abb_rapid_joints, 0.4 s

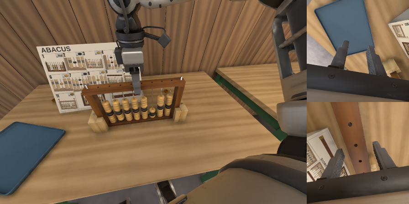R joints 130 28 -114 102 -57 81 -12, 405 -94 199, 0 0 -100, -97 24 0, 58. L joints 119 46 -103 61 -77 107 -139, 514 374 252, -1 0 -100, 45 -89 -1, 36. Torso joints 320. Base. Head -23 44. Camera 116 -32 396, 66 -28 -70, -39 -92 0
T_ROB_R: MoveAbsJ [129.7,27.8,-113.6,102.0,-56.7,81.0,-12.2], vmax, fine, tool0;
T_ROB_R: g_MoveTo 58.2;
T_ROB_L: MoveAbsJ [118.9,46.4,-103.3,61.5,-76.5,106.8,-138.8], vmax, fine, tool0;
T_ROB_L: g_MoveTo 36.4;
Set_torso [319.6];
Set_base [0.0,0.0,0.0];
Set_head [-22.9,44.1];

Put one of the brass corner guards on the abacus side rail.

T_ROB_R: MoveAbsJ [131.2,31.8,-113.4,97.0,-56.3,82.2,-9.8], vmax, fine, tool0;
T_ROB_L: MoveAbsJ [118.8,46.4,-103.3,61.4,-76.5,106.8,-138.8], vmax, fine, tool0;
Set_base [-0.1,0.0,0.0];
